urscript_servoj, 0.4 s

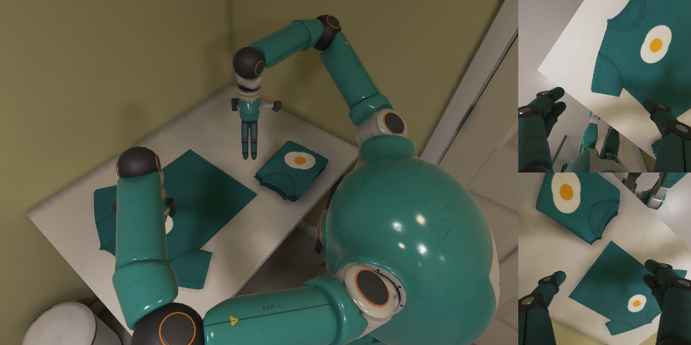R joints 144 74 -87 113 120 -93 -39, 430 -157 1013, 0 0 -100, -32 95 0, 112, tips 0 -65 145, 12 64 147, -12 64 147. L joints 137 71 -89 99 -67 92 -15, 511 186 982, 0 0 -100, 32 -95 0, 112, tips 0 65 145, 12 -65 147, -12 -65 147. Torso joints 361. Base. Camera 184 489 1646, 21 -63 -75, -95 -33 1
servoj([2.5125, 1.2935, -1.5137, 1.9807, 2.0913, -1.6207, -0.6799]) # right
rq_move(28) # right
set_thumb([0.000, -0.065, 0.145]) # right
set_index([0.012, 0.064, 0.147]) # right
set_middle([-0.012, 0.064, 0.147]) # right
servoj([2.3961, 1.2420, -1.5581, 1.7298, -1.1685, 1.6054, -0.2551]) # left
rq_move(28) # left
set_thumb([0.000, 0.065, 0.145]) # left
set_index([0.012, -0.065, 0.147]) # left
set_middle([-0.012, -0.065, 0.147]) # left
set_torso([0.361])
set_base([0.000, 0.000, 0.0000])

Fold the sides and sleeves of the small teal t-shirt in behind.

servoj([2.4411, 1.2815, -1.5447, 2.0008, 2.0173, -1.5492, -0.8903]) # right
rq_move(54) # right
set_thumb([0.000, -0.060, 0.146]) # right
set_index([0.012, 0.057, 0.147]) # right
set_middle([-0.012, 0.057, 0.147]) # right
servoj([2.3644, 1.2076, -1.6190, 1.6646, -1.1952, 1.5328, -0.1075]) # left
rq_move(55) # left
set_thumb([0.000, 0.060, 0.145]) # left
set_index([0.012, -0.057, 0.147]) # left
set_middle([-0.012, -0.057, 0.147]) # left
